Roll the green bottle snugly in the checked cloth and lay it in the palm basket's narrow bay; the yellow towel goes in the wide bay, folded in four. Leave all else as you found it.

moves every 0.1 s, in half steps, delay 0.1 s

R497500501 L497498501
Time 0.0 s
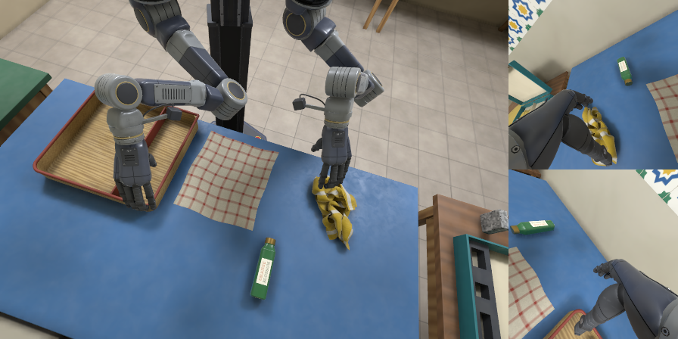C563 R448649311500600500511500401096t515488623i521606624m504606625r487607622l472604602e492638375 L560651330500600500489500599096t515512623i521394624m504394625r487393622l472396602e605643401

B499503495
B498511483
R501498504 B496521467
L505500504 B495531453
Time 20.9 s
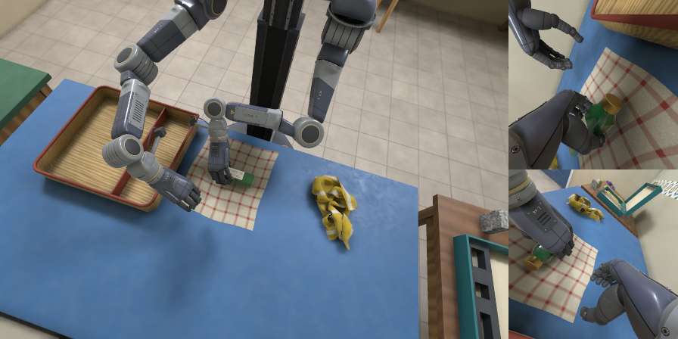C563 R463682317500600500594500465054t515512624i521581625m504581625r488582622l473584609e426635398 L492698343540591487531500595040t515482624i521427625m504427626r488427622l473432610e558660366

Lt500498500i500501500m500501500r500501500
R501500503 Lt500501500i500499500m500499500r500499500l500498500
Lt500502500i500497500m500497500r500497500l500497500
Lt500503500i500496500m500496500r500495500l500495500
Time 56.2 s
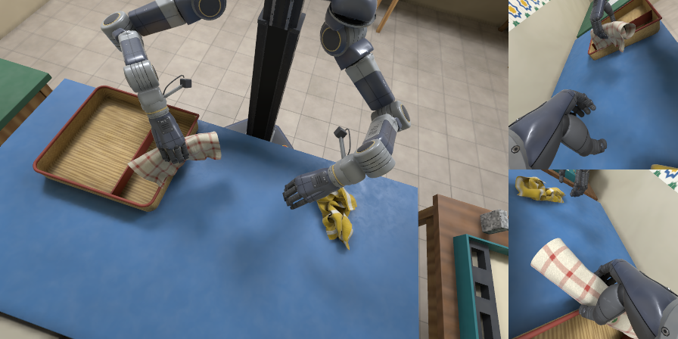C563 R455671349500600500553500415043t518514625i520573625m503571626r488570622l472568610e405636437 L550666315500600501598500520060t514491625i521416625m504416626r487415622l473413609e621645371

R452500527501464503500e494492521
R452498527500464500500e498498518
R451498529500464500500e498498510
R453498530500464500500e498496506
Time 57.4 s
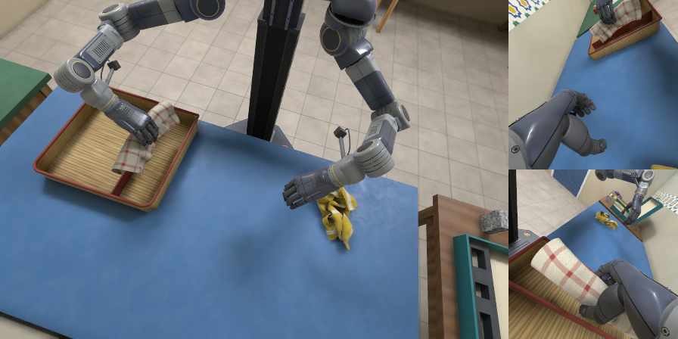C563 R427671364500600500595500470043t518514625i520573625m503571626r488570622l472567610e403634444 L550666315500600501598499520060t514491625i521416625m504416626r487415622l473413609e621645371

hold
hold
hold
hold
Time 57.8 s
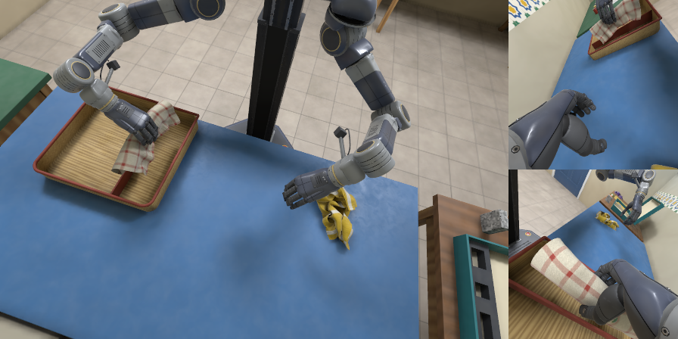C563 R427671364500600500595500470043t518514625i520573625m503571626r488570622l472567610e403633443 L550666315500600501598499520060t514491625i521416625m504416626r487415622l473413609e621645371

R504498501
hold
hold
hold
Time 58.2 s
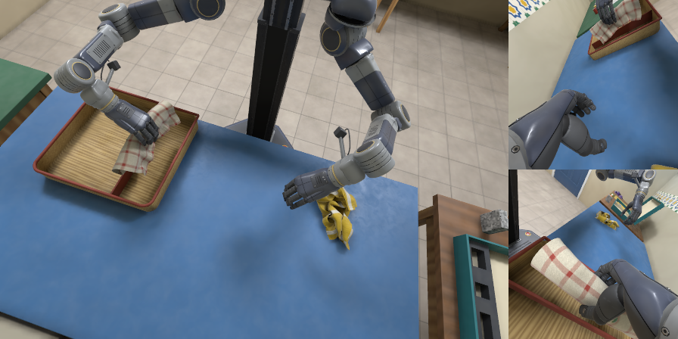C563 R427672364500600500595500470043t518514625i520573625m503571626r488570622l472567610e403634443 L550666315500600501598499520060t514491625i521416625m504416626r487415622l473413609e621645371

hold
hold
hold
R499506502
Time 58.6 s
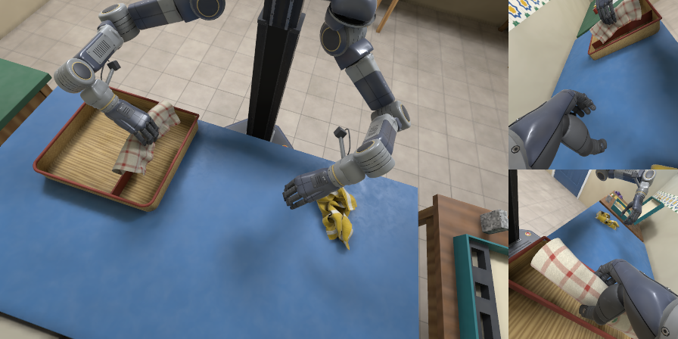C563 R427672364500600500595500470043t518514625i520573625m503571626r488570622l472567610e403634443 L550666315500600501598499520060t514491625i521416625m504416626r487415622l473413609e621645371

R500518500
R501534498
R501546498497498501500
R505550498e508518496
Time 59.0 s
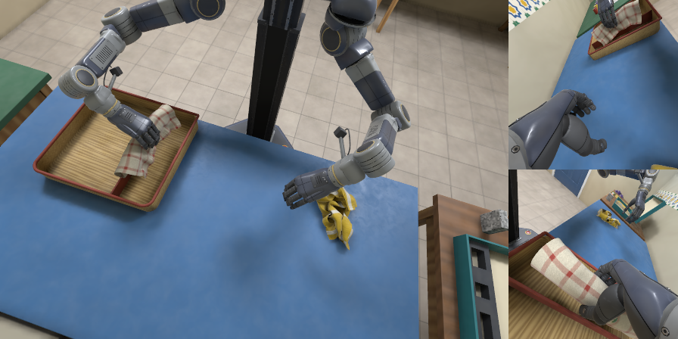C563 R427678364500600500595500470043t518514625i520573625m503571626r488570622l472567610e404636443 L550666315500600501598499520060t514491625i521416625m504416626r487415622l473413609e621645371

R510546497e508518495
R515542495e509518493
R518538496e509518493
R518532496e507516492
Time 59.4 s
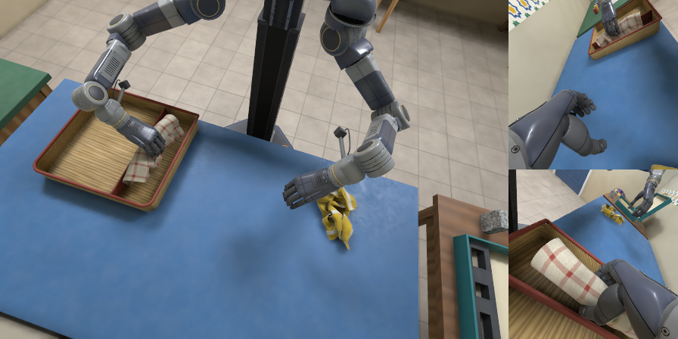C563 R429689362500600500596500471043t518514625i520573625m503571626r488570622l472567610e406641443 L550666315500600501598499520060t514491625i521416625m504416626r487415622l473413609e621644371

R518526496e507514492
R517522495e507510492
R511518498
R506514500
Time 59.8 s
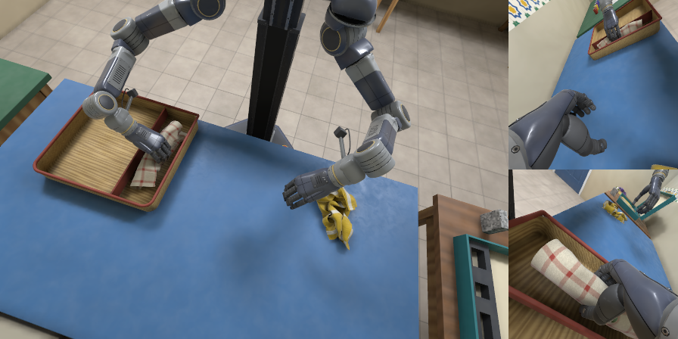C563 R433696361500600499596500471043t518514625i520573625m503571626r488570622l472567610e408644442 L550666315500600501598499520060t514491625i521416625m504416626r487415622l473413609e621644371

R504506501
hold
R501502503
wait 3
R501496503
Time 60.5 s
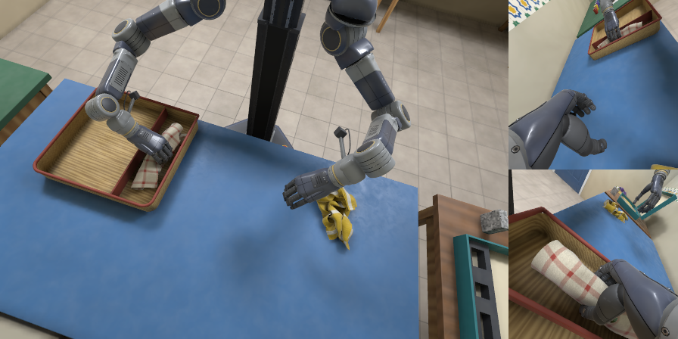C563 R433697361500600499596500471043t518514625i520573625m503571626r488570622l472567610e409645442 L550666315500600501598499520060t514491625i521416625m504416626r487415622l473413609e621644371

hold
hold
hold
R501496503
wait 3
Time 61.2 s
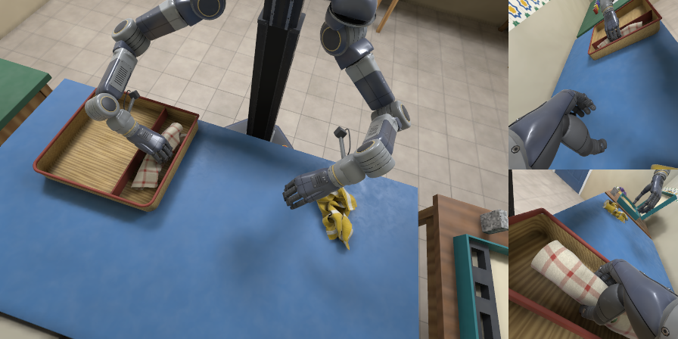C563 R433697361500600499596500471043t518514625i520573625m503571626r488570622l472567610e409645442 L550666315500600501598499520060t514491625i521416625m504416626r487415622l473413609e621644371

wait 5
Rt500538490i500480495m501489497r500496499l501500500
Rt498523496i501491499m501498499r500503500l500507501
Rt497503500i501506500m501509500r500512500l500515500
Rt497494500i501511500m501513500r500512500l500517499
Rt498491500i500511499m500512499r500513499
Rt499491499m500506499r500506499l500506499
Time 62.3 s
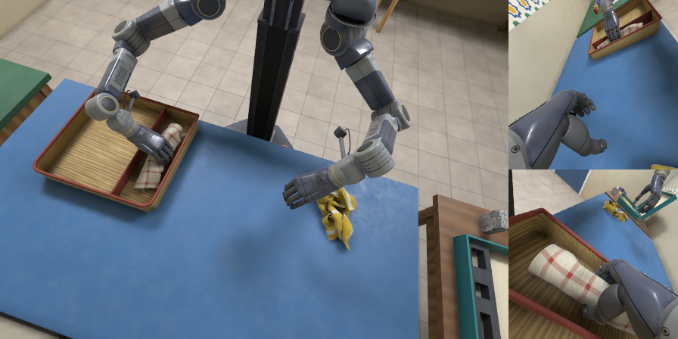C563 R433697361500600499596500471050t516515625i521580626m504580626r487580622l472582610e409645442 L550666315500600501598499520060t514491625i521416625m504416626r487415622l473413609e621644371

Rt500497500i500502500r500503500
Ri500499500m500499500
hold
Rt500501500
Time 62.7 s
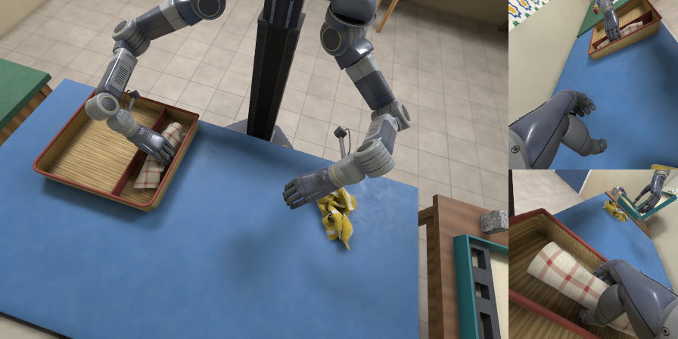C563 R433697361500600499596500471064t515507625i521586625m504586625r487586622l472587609e409645442 L550666315500600501598499520060t514491625i521416625m504416626r487415622l473413609e621644371

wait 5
R499494502
R499482502
R501464503
R501448503
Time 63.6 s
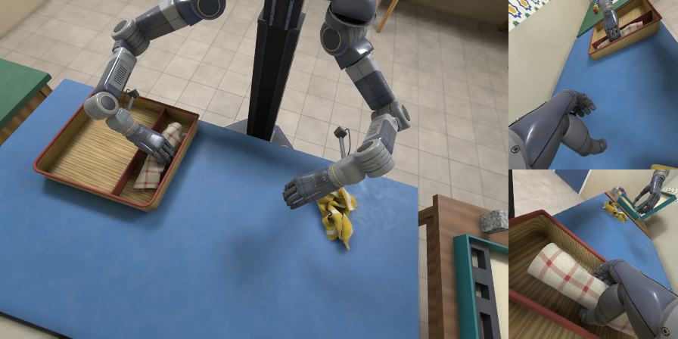C563 R433695361500600499596500471062t515508625i521585625m504585625r487586622l472587609e408644442 L550666315500600501598499520060t514491625i521416625m504416626r487415622l473413609e621644371

R502440501
R505436504e487470495
R514430507e486468497
R519426511e486466497
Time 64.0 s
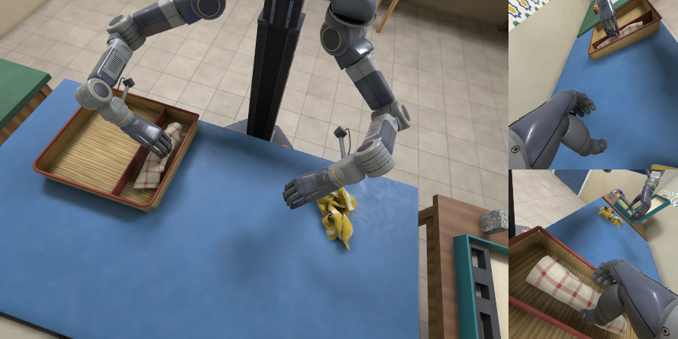C563 R434682361500600499596500471062t515508625i521585625m504585625r487586622l472587609e406639442 L550666315500600501598499520060t514491625i521416625m504416626r487415622l473413609e621644371

R526422511
R528430512
R522450510
R512472507
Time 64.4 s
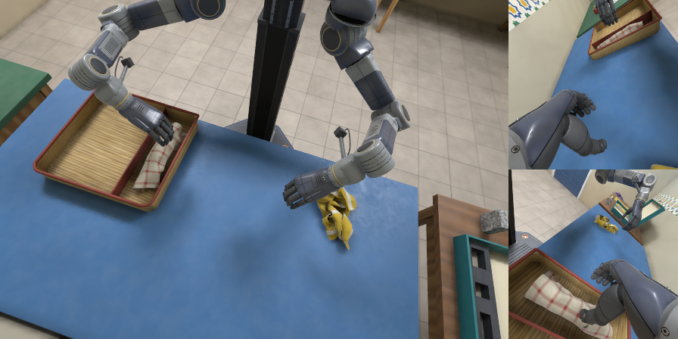C563 R439666363499600499596500471062t515508625i521585625m504585625r487586622l472587609e403633442 L550666315500600501598499520060t514491625i521416625m504416626r487415622l473413609e621644371

R505488504
hold
hold
hold
B500505500
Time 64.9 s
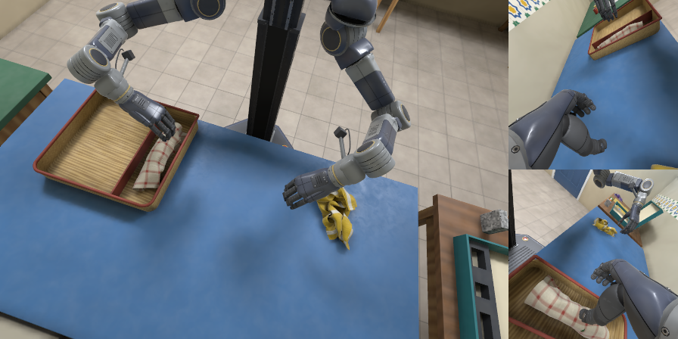C563 R440662364500600499596500471062t515508625i521585625m504585625r487586622l472587609e403632441 L550666315500600501598499520060t514491625i521416625m504416626r487415622l473413609e621644371

B500515499
B500526498
L509500499499500502500 B500537498
B500546498
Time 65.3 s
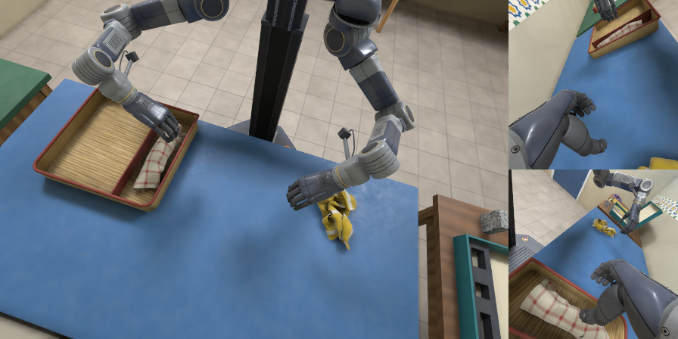C563 R445663363500600499595499470062t515508625i521585625m504585625r487586622l472587609e409632440 L554666313501600500598499520060t514491625i521416625m504416626r487415622l473413609e626644369

L506500500 B500553497
B500558496
B501562496
B501563497
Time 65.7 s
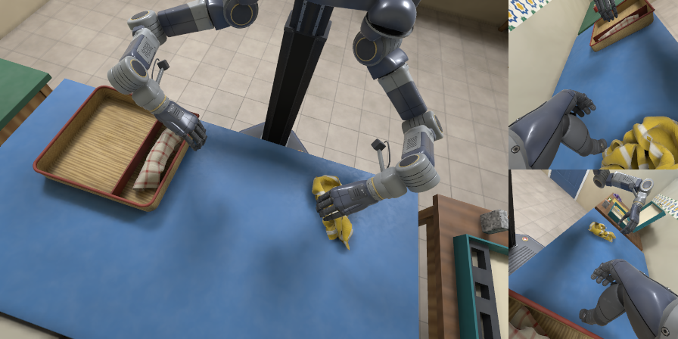C563 R467662357500600499595500470062t515508625i521585625m504585625r487586622l472587609e431632434 L576666306500600500598500519060t514491625i521416625m504416626r487415622l473413609e648645362

B500563497
B500561496
B500556496
B500549497
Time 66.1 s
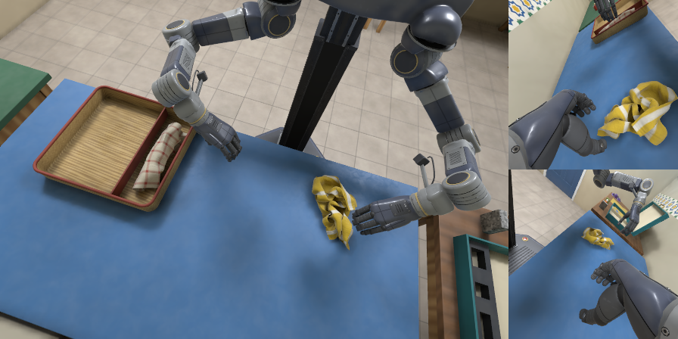C563 R493662349500600500595500469062t515508625i521585625m504585625r487586622l472588609e458632427 L601666297500600500598500518060t514491625i521416625m504416626r487415622l473413609e674645352

B500541498
B501532499
B501522499
B500511499
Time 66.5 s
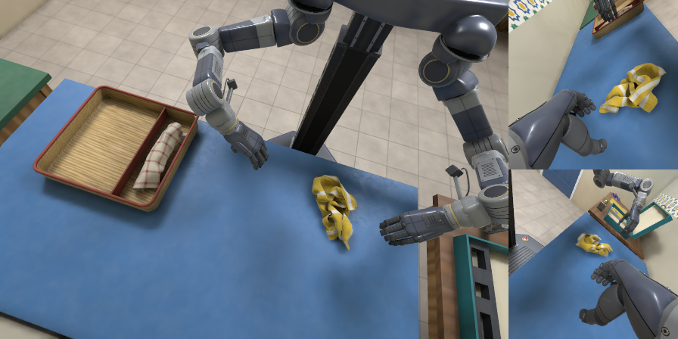C563 R511662343499600500595500468062t515508625i521585625m504585625r487586622l472588609e475632422 L619666291500600500599500517060t514491625i521416625m504416626r487415622l473413609e691645345

hold
hold
hold
hold
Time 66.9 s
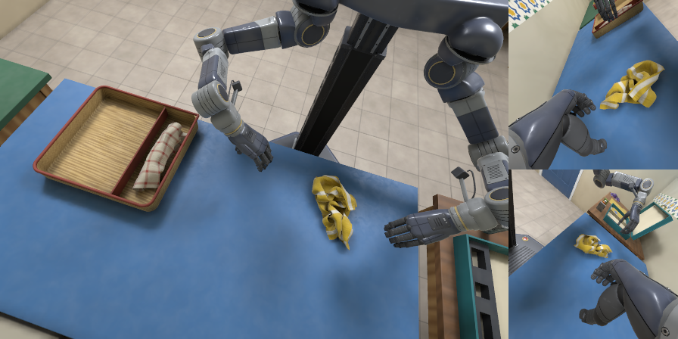C563 R512662343500600499595500468062t515508625i521585625m504585625r487586622l472588609e478632421 L620666290500600500599500517060t514491625i521416625m504416626r487415622l473413609e693645344

hold
hold
hold
hold
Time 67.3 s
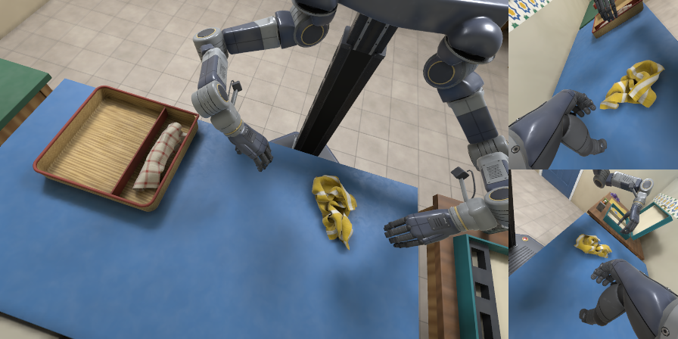C563 R513662343500600499595500468062t515508625i521585625m504585625r487586622l472588609e478632421 L621666290500600500599500517060t514491625i521416625m504416626r487415622l473413609e693645344

L487506500500504500500t501495500i500505500m500505500r500505500l500505500
L472518494500512500500
L451532489500520500500t500495500i500505500m500506500r500505500l500505500
L433542484500526500500t500496500i500505500m500505500r500505500l500504500
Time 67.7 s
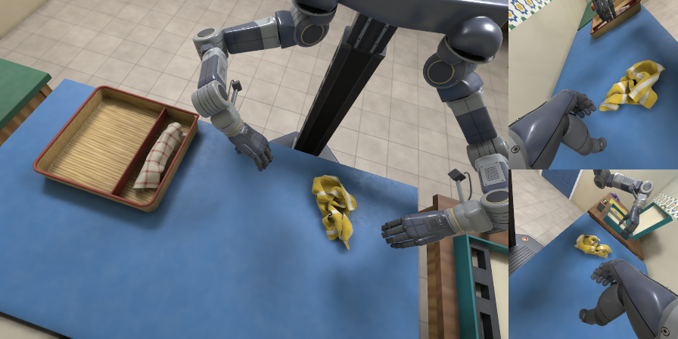C563 R513662343500600499595500468062t515508625i521585625m504585625r487586622l472588609e478632421 L618668289500600500599500513053t515487625i521419625m504420626r487419622l473418609e691645342

L426546482497528501500t500496500
L430544483497528501500t500499500i500501500l500502500
L447534489498522499500t500494499i500503500m500502499
L466520494498512499500t500498500i500501500m500501500
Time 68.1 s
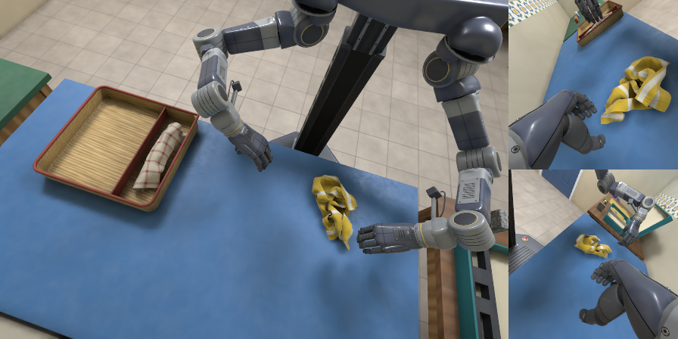C563 R513662343500600499595500468062t515508625i521585625m504585625r487586622l472588609e478632421 L602678285500600500600500492044t515483625i521424625m504425626r487424622l473422609e678645334

L484510496499506502500m500499500
Lm500499500
Lt500501500
hold
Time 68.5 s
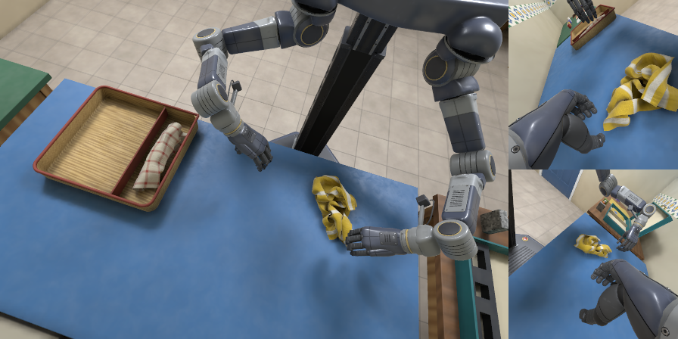C563 R513662343500600499595500468062t515508625i521585625m504585625r487586622l472588609e478632421 L597681283500600500599500485042t515481625i521425625m504425625r487424622l473422609e674645332

L501498503
hold
L503498503
L506498502
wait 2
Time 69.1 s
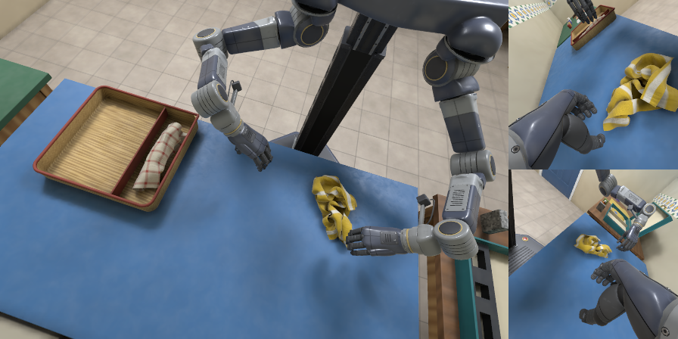C563 R513662343500600499595500468062t515508625i521585625m504585625r487586622l472588609e478632421 L597681284500600500599500485042t515482624i521425625m504425625r487424622l473422609e674645332

hold
L497506501e499496497
L496516501
L494530500
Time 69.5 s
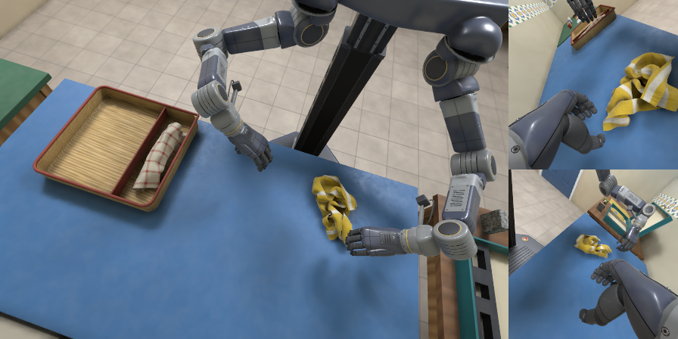C563 R513662343500600499595500468062t515508625i521585625m504585625r487586622l472588609e478632421 L597682283500600500599500486042t515482624i521425625m504425625r487424622l473422609e674644332

L489540500
L489542500
L494540500
L497536501
